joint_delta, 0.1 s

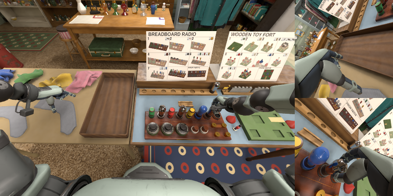R joints 153 34 -11 127 12 19 -20, 445 -352 877, -1 0 -100, 97 -25 -1, 33, tips 13 15 104, 20 61 105, 5 59 105, -8 36 47. L joints 151 9 -58 118 -62 -18 -54, 402 387 975, 0 0 -100, -86 50 0, 61, tips 12 11 103, 13 -89 104, 5 -36 62, -9 -34 55. Torso joints 671. Base. Camera 126 12 1396, 59 0 -80, 2 -100 1

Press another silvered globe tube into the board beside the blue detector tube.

R498500501501500503501485t501514497i499493498m500494498r500500500 L500500500500500500500501t500500500i500499500m500500500r500500500 B500500500
